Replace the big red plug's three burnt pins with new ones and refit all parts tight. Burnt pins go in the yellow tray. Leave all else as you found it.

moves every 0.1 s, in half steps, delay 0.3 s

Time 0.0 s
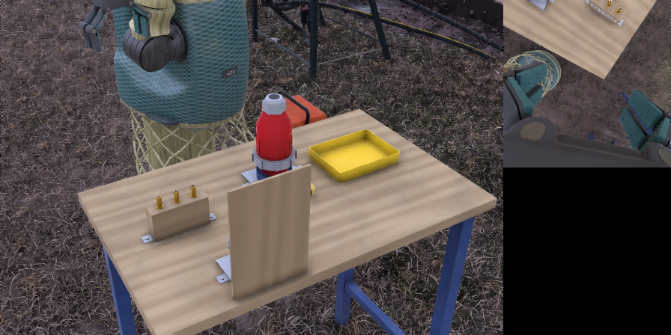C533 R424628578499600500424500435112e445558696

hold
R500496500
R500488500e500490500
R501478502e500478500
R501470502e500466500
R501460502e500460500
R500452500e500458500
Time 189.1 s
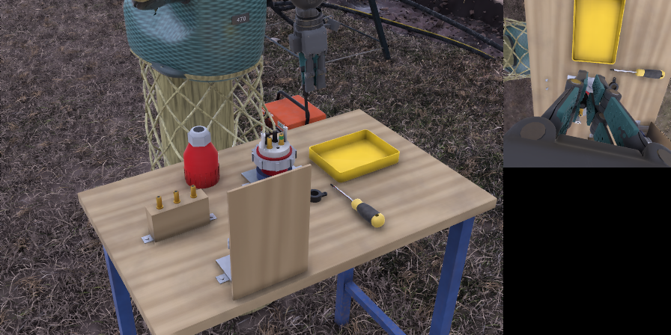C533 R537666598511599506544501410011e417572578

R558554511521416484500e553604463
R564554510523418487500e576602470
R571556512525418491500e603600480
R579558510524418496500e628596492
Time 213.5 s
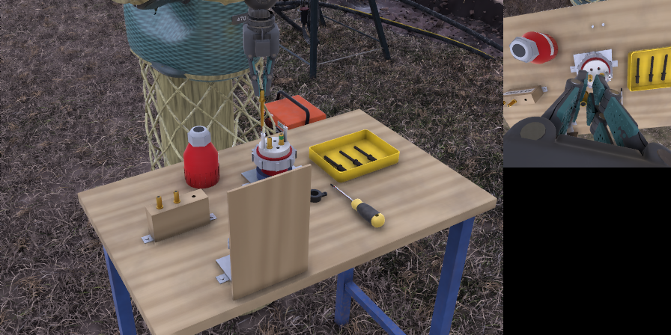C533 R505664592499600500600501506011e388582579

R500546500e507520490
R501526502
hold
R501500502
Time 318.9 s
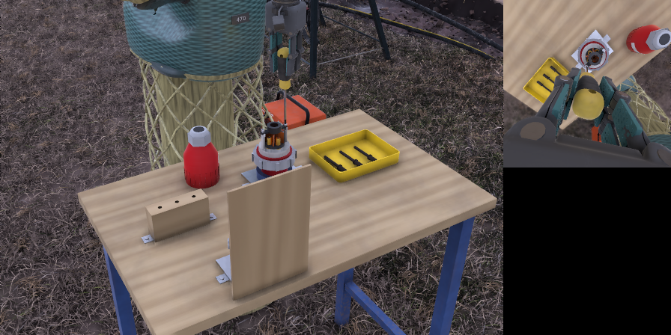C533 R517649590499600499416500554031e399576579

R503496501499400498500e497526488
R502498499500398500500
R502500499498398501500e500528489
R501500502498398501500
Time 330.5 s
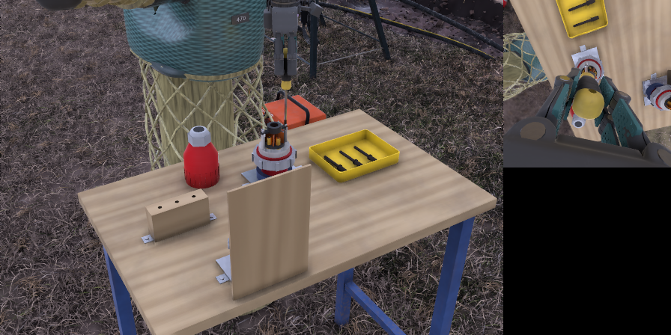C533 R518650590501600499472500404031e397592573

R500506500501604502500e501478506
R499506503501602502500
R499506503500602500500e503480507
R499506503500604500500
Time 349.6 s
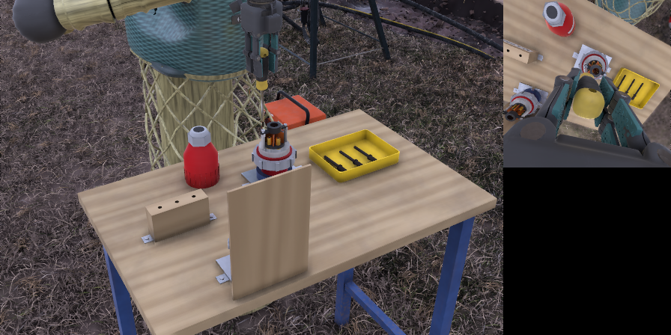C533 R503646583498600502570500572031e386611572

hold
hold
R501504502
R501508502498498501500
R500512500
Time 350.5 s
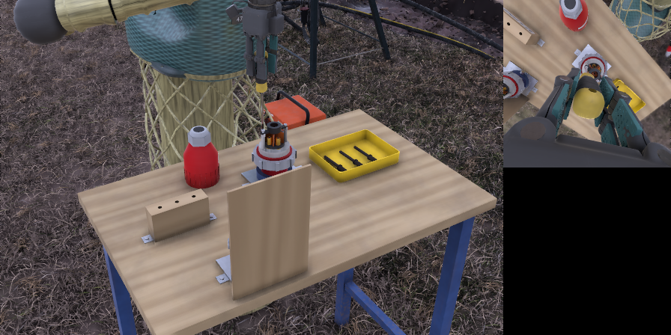C533 R503648583498600502560500580031e386611572

R503506501500604500500e491492504
R503506501500604500500
R503506501500604500500e493494503
R502506499500604500500
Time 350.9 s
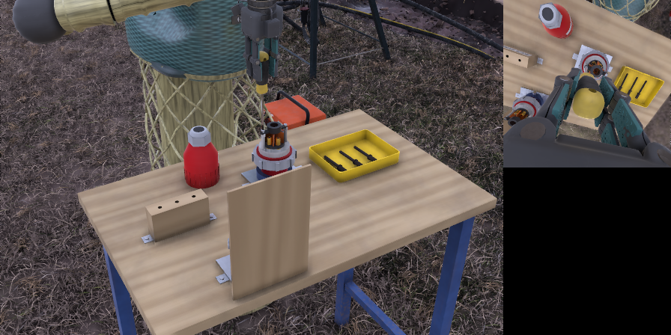C533 R503649583499600503590500544031e385610572

R502506499502604499500e494490505
R502506499502604499500
R502508499500604500500e493494503
R501508497500604500500e495498502
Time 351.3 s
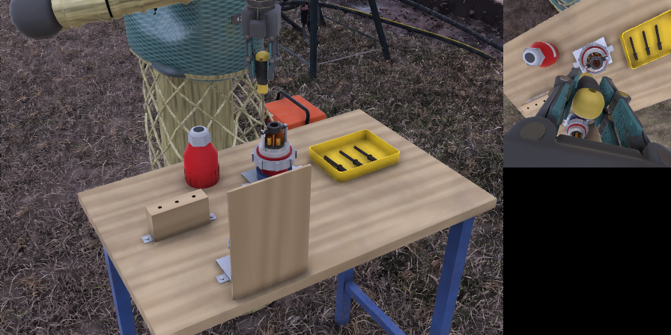C533 R503649583501600502595500468031e384608573

R501508497502604499500e495492504
R501508497502606499500e494486505
R501508497500606500500e497488503
R502508499501604502500e499486503
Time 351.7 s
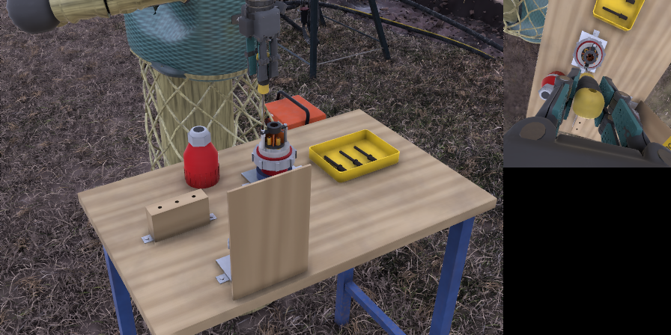C533 R504649582503600501536500407031e382605574

R499508498502604499500e500488504
R499508498502604499500e497490503
R498508501502604499500e502488504
R500508500500604500500e502484504
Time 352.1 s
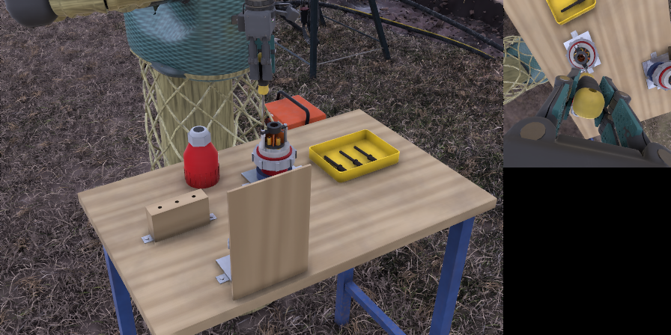C533 R504649582502600499469500405031e382602575

R500508500501604502500e501488502
R500508500502604499500e499490503
R498508501502604499500e502486504
R499508503502604499500e502486504
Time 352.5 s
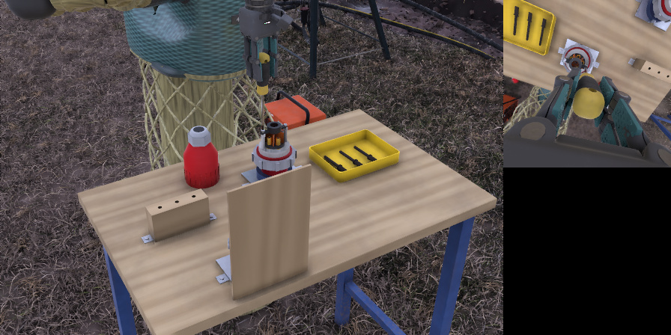C533 R503649582501600497411500454031e382599576

R501508502500604500500e503486503
R501506502500578500500e503490503
R501506502500536500500
hold
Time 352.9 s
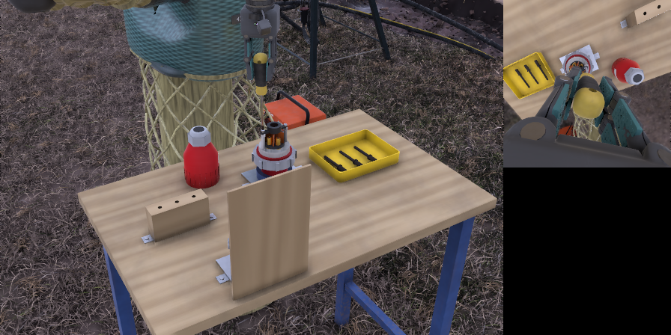C533 R503649582499600497404500529031e383595576

hold
R502496499
R502486499500494500500
R502484499500458500500
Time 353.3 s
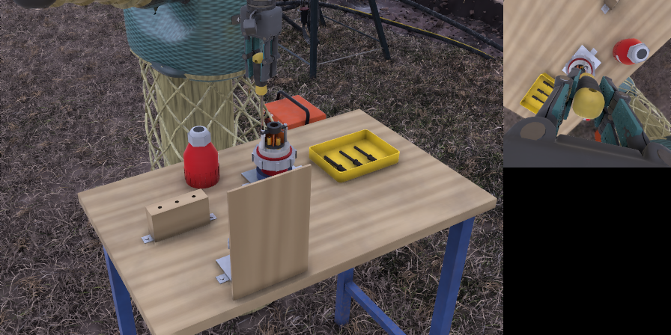C533 R503649582498600497420500561031e383593577

R501490502500418500500e497512497
R502496499499400498500e496522495
R504498498499398498500
R502500499498398501500e498518495
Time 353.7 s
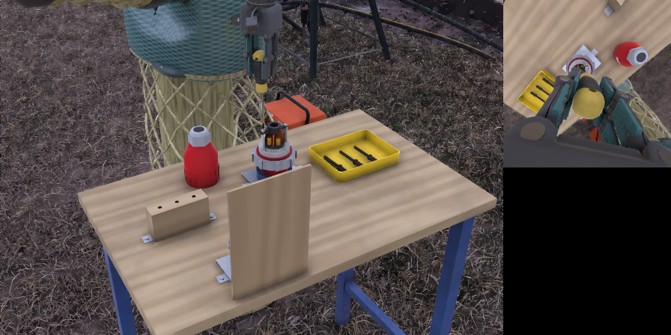C533 R503647582499600497409500542031e383594577

R503500503498398501500
R503500503500398500500e496520495
R503498501500396500500
R503500501499396498500e498518496
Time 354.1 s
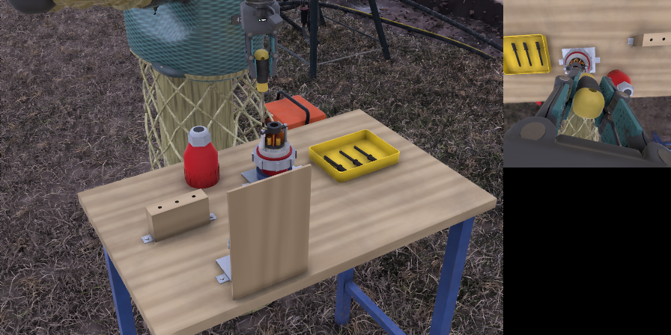C533 R503647582501600497403500475031e382597576

R503498501499398498500
R501500502500398500500e500518496
R502498504498398501500
R502500504498398501500e504520494
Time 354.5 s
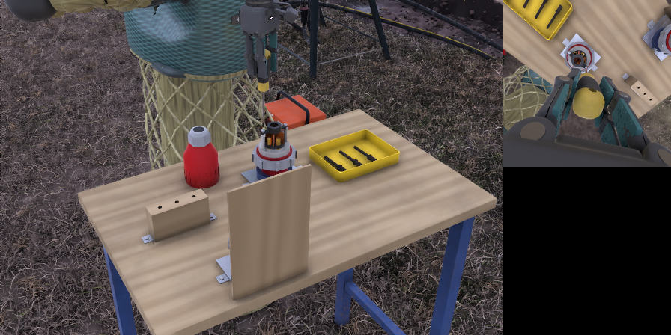C533 R504647582503600499449500414031e382601575

R502498504499398498500
R501500502500398500500e506516495
R501498502500396500500
R501500502500396500500e506514495
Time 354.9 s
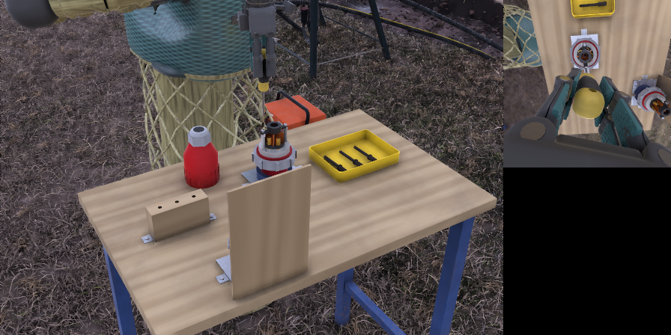C533 R504647582503600501533500405031e383605574

R500500504499398498500
R499500503499398498500e505514496
R499498503498398501500
R499500503498398501500e513514494
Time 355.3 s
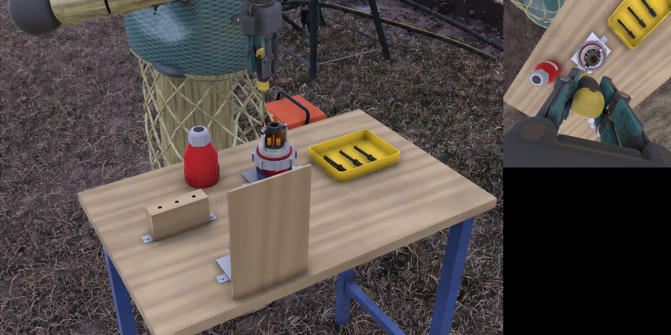C533 R504647582501600503585500447031e384607573

R501500502500396500500
R498500501500396500500e506518495
R498498501500400500500
R500500500500432500500
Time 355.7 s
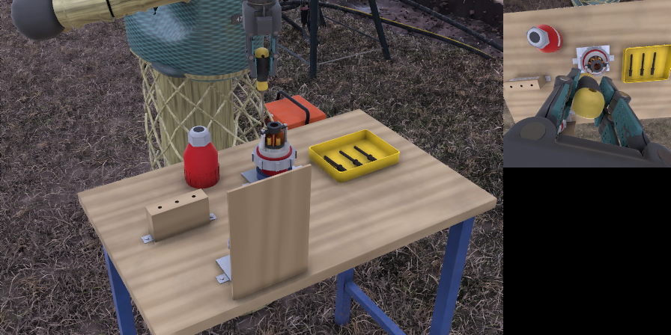C533 R503647583499600503598500522031e385610572

hold
R501498502500496500500
hold
hold
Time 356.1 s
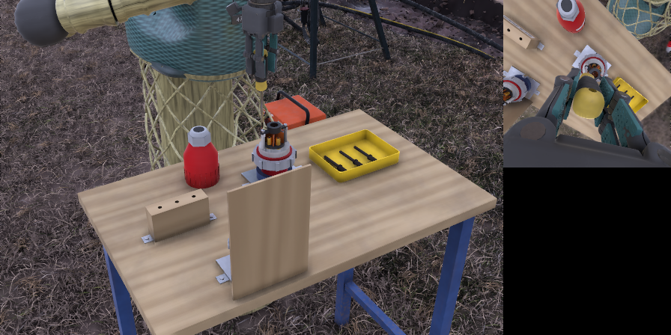C533 R503647583497600502562500578031e386612571

R503504501
R503508501
R501512502
R501514502500502500500
R501510502499534498500e494508501
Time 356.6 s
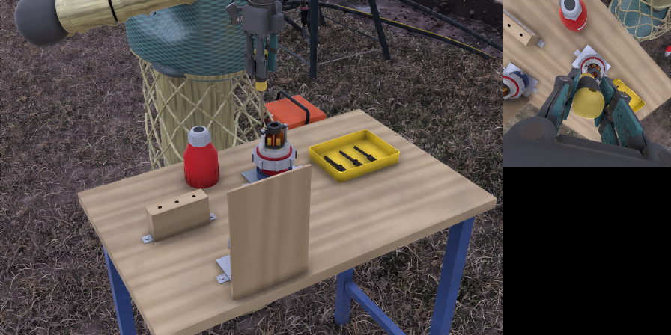C533 R503647583497600502561500579031e387612571

R501506502499576498500e493500503
R501506502500598500500
R503506501500602500500e493494503
R502506499500604500500
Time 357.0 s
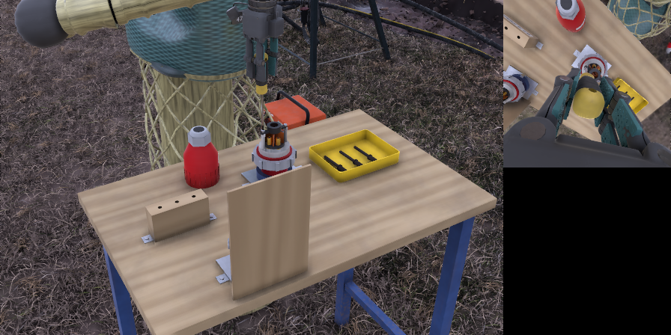C533 R503649583498600502569500573031e386613571

R504506498500604500500e493492503
R502506499500604500500
R502506499500604500500e495490504
R504506498500604500500
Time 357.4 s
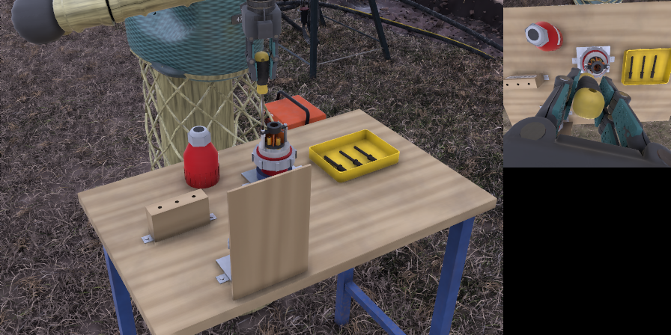C533 R503649583500600503600500497031e384610573

R503506497503604501500e495492502
R501506497502606499500
R499506498500606500500e491492504
R499506498500604500500
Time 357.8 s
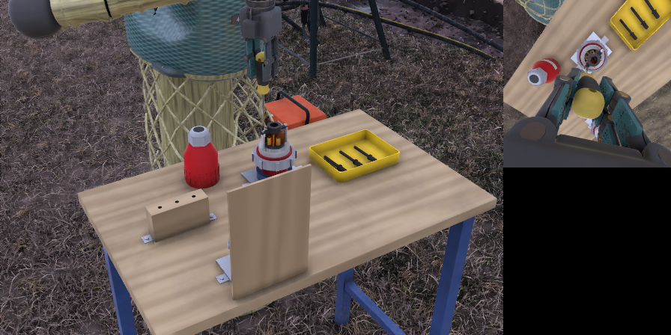C533 R504649583502600501569500428031e383607573

R501506497501604502500e501490502
R501506497501604502500
R500506500501604502500e496490502
R498506501500604500500
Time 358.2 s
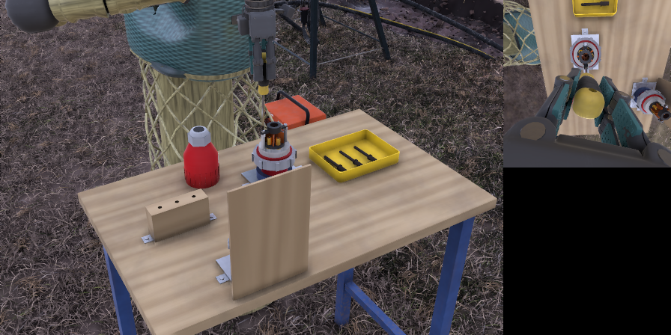C533 R503649582503600500498500400031e382604574

R497506499502604499500e500486504
R497506499502604499500e502488504
R498506501503604501500e505490502
R501506502501604502500
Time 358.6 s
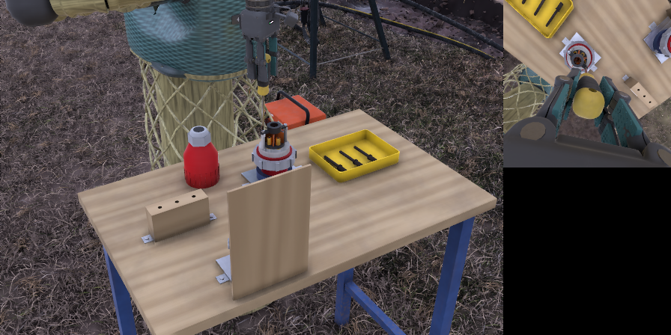C533 R503649582502600498435499424031e382602575

R499506503501604502500e505486502
R499506503502604499500
R498506501502604499500e503490503
R501506502502578499500
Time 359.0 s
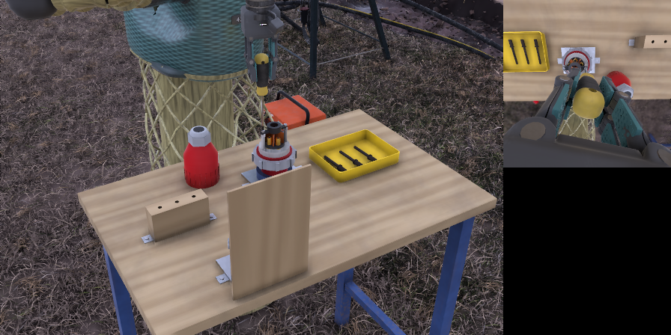C533 R503649582499600497400499501031e383597576

R501506502500536500500
hold
hold
hold
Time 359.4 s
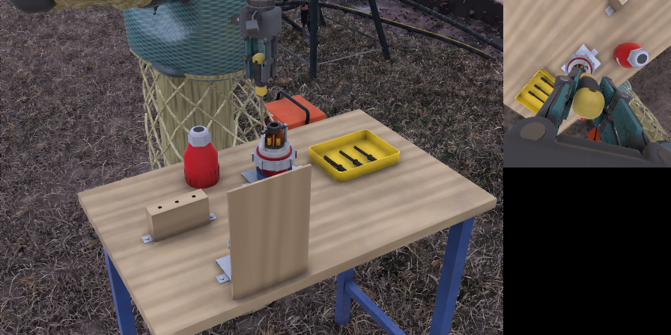C533 R502649582498600498420500560031e383595576

R502496499
R502488499502494499500
R503484501500458500500e499506498
R501488502499418498500e497514497
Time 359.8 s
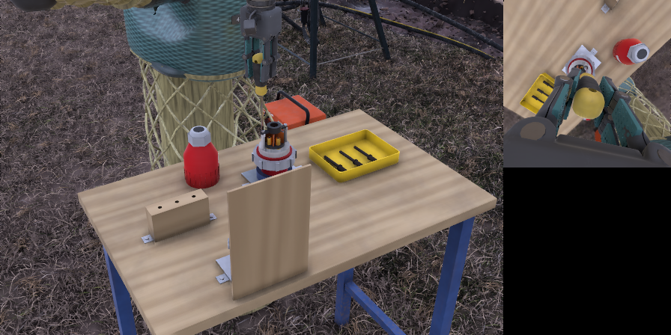C533 R502649582498600498420500561031e383595576

R502496499500400500500e500516496
R502500499500398500500
R503500501498398501500e498514496
R503498501497398499500
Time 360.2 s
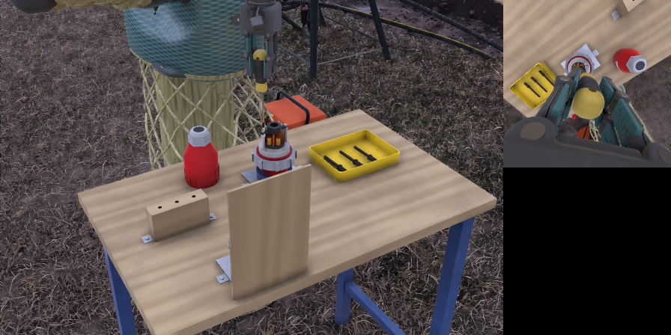C533 R503647582499600498405500533031e383596576

R503500501500398500500e498522495
R503498501500398500500
R503500501500398500500e500518496
R503498501499398498500
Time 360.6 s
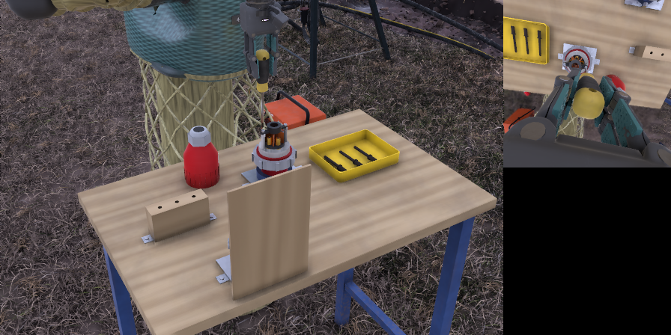C533 R503647582501600497410500457031e382599575

R502500504499398498500e501514497
R502498504497396499500e503514497
R501500502498396501500e502518495
R501500502500398500500
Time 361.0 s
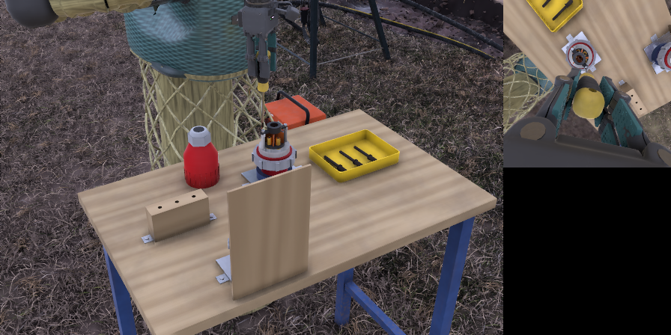C533 R503647582502600499466500406031e382603575

R501500502500398500500e505514496
R502500504500398500500
R502500504500398500500e508516494
R501498502499396498500
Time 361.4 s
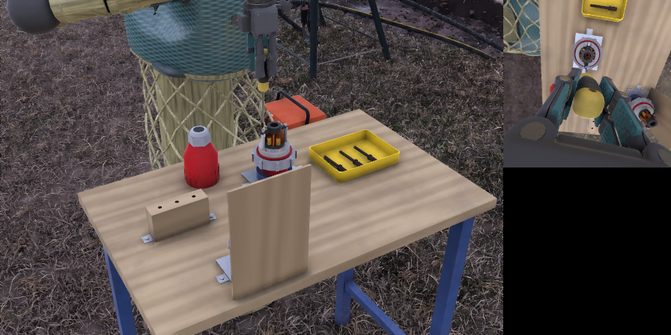C533 R504647582503600501542500409031e383606574

R499500503499396498500e503514497
R499498503498398501500
R499500503498398501500e506514495
R501498502500398500500
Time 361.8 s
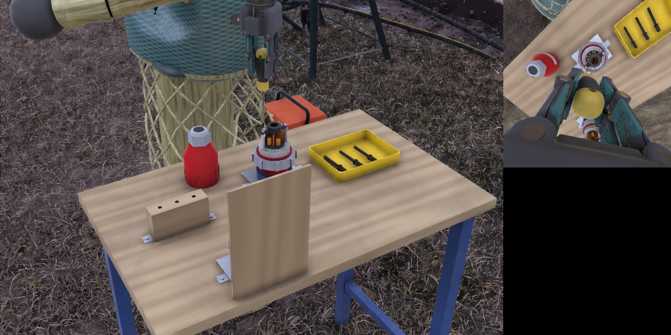C533 R504647582501600503594500465031e384609573

R500500500500396500500e506516495
R498498501499400498500
R498500501500432500500
hold
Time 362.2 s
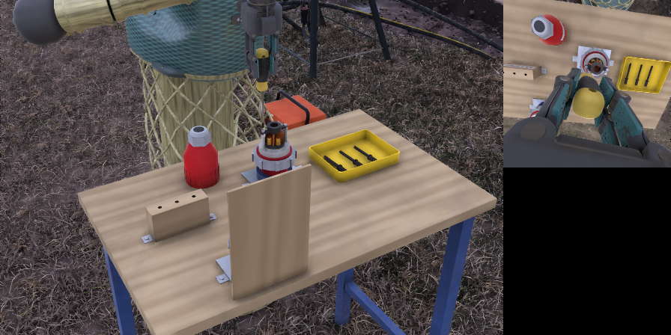C533 R503647583499600503592500540031e386612572

R503500501500496500500
hold
hold
R499502503
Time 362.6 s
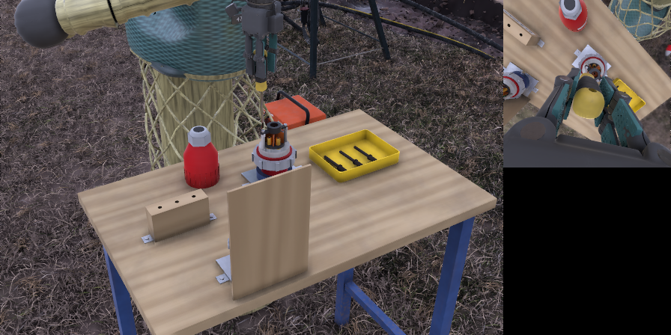C533 R503647583498600502561500579031e386613571

R499506503
R501512502500498500500e497512499
R501514502500502500500e499516498
R503510501500534500500e500504500
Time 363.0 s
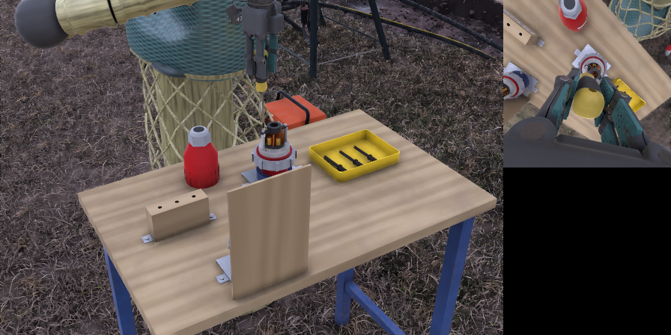C533 R503647583498600502561500579031e386613571

R503506501500576500500e495494502
R503506501500598500500
R502506499500604500500e491490504
R504506498500604500500
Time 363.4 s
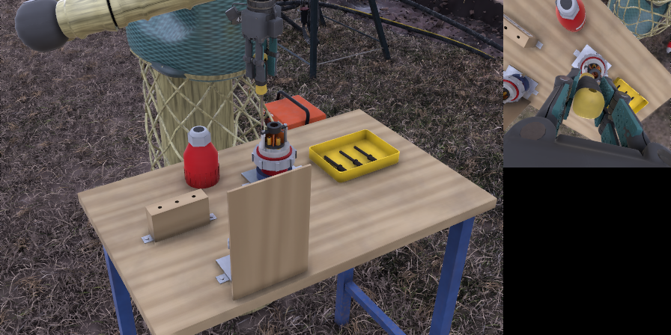C533 R503649583498600502574500567031e386614571

R504506498501604502500e495492502
R504506498500604500500
R502506499500604500500e493496503
R502506499500604500500
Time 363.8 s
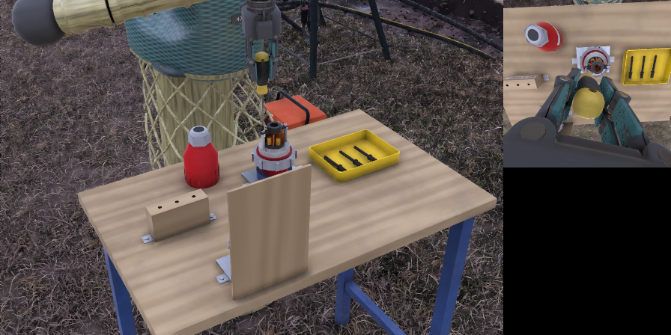C533 R503649583500600503600500497031e384611572

R501506497500604500500e491490504
R501506497500604500500
R501506497500604500500e497490503
R501506497500604500500
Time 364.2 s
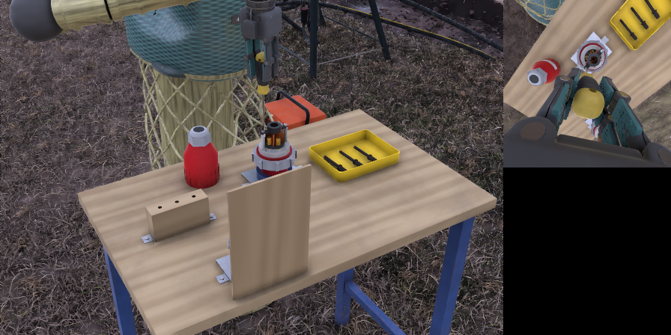C533 R504649583502600502569500428031e383609573

R499506498502604499500e495490504
R499506498500606500500
R500506500501606502500e503490501
R500506500501604502500
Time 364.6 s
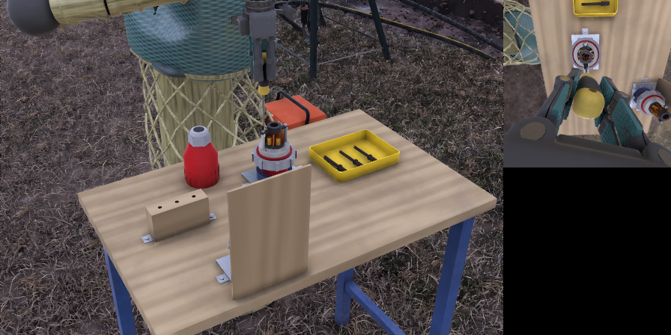C533 R504649582503600500508500400031e383606574

R500506500503604501500e501490502
R497506499502604499500
R498506501502604499500e499490503
R498508501502604499500
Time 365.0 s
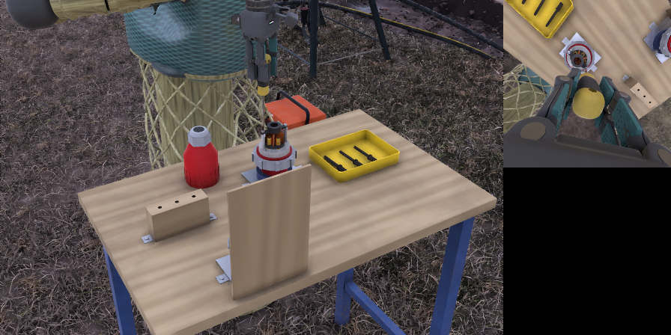C533 R503649582501600497428499430031e383602575

R499508503503604501500e501490502
R499508503503604501500e503492501
R499508503502604499500e503490503
R501508502502576499500e501492502
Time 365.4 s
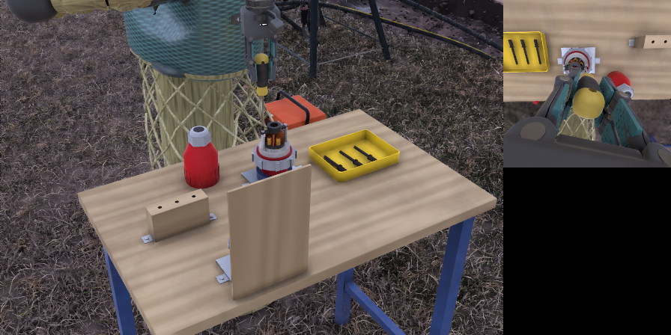C533 R503649582500600497400500501031e383599575

R501508502502534499500e501496502
Re500502500
R503508501500502500500
hold
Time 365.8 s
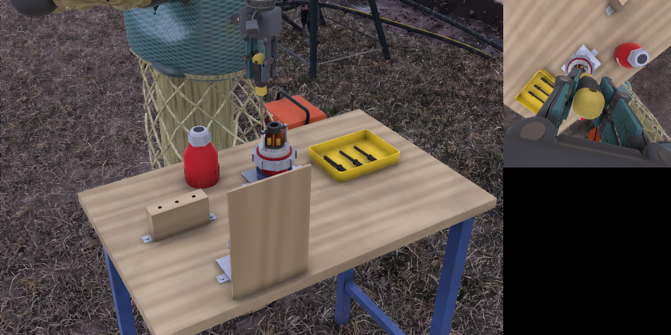C533 R502649582498600497418500557031e383597576

hold
R500500500502500499500
R500490500
R500486500502474499500
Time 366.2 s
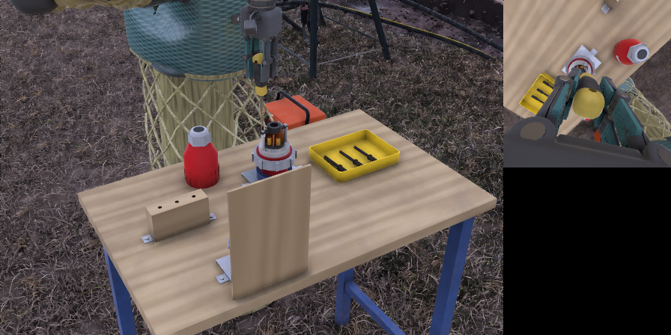C533 R503649582498600497420500560031e384597576

R503486501500432500500e501510497
R503492501497406499500e500520496
R504498498497398499500e498518496
R502500499500396500500
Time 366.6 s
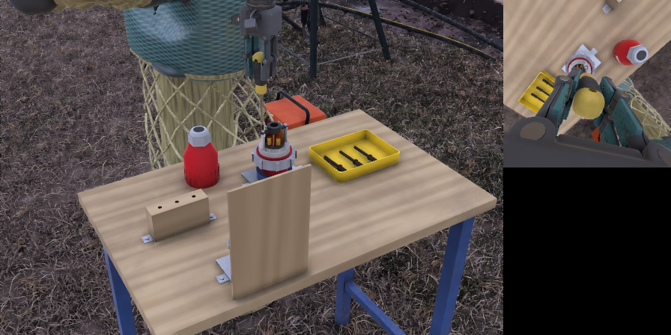C533 R502648582498600498416500554031e383596576

R502500499500398500500e498516496
R503500501500398500500
R503500501498398501500e500518496
R503498501497398499500
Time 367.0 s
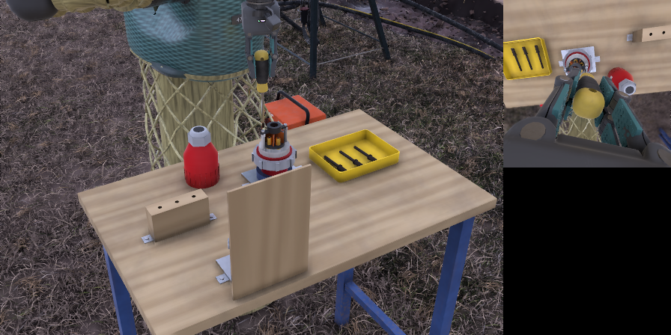C533 R503647582501600498404500473031e383601575

R501500502500398500500e498518496
R502498504500398500500
R503500503500396500500e500516496
R503500503500396500500
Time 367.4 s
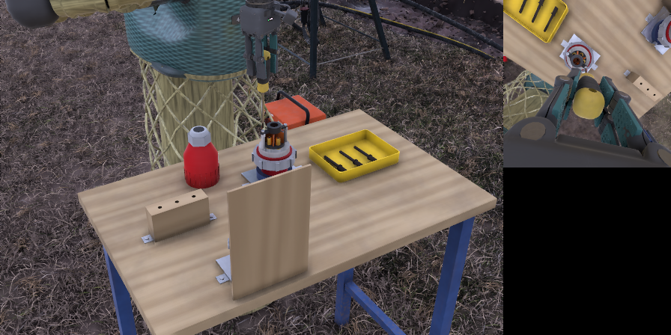C533 R503647582502600498442499419031e383603574

R501500502500398500500e505516496
R501498502499398498500
R501498502499398498500e503514497
R499500503497398499500
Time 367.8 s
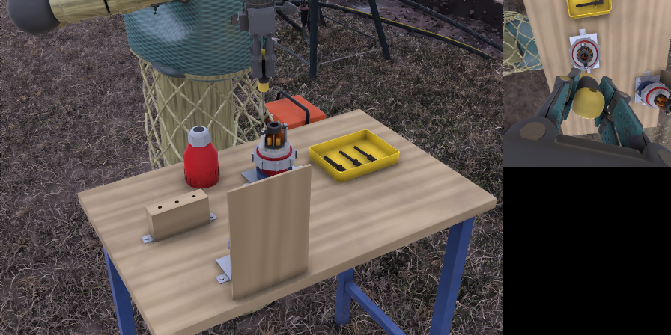C533 R504647582502600501526500403031e383607573

R500500504498398501500e506514495
R499498503500396500500
R501500502500396500500e506516495
R499500503500398500500
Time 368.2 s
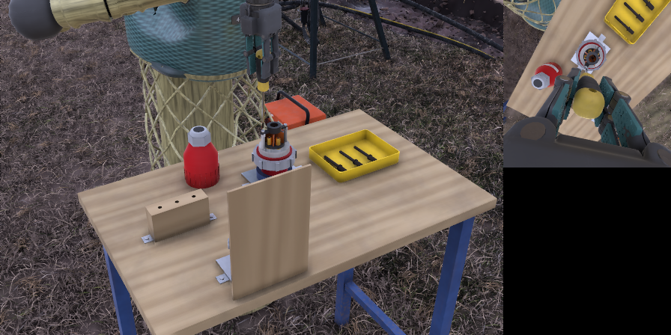C533 R503647582502600502586499449031e384610573

R499500503500398500500e506516495
R500498500499398498500
R500500500497398499500e507512497
R498498501498416501500
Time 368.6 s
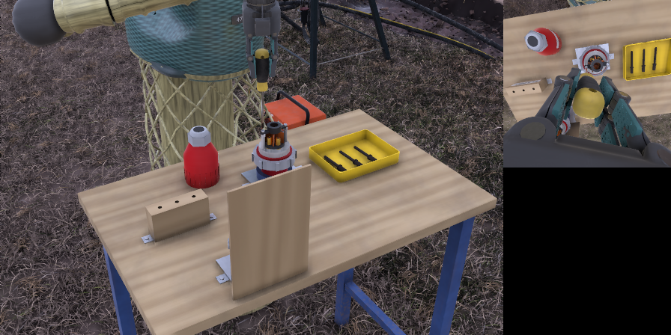C533 R503647583500600503599500515031e385612572

R501498502500456500500
hold
R501500502
hold
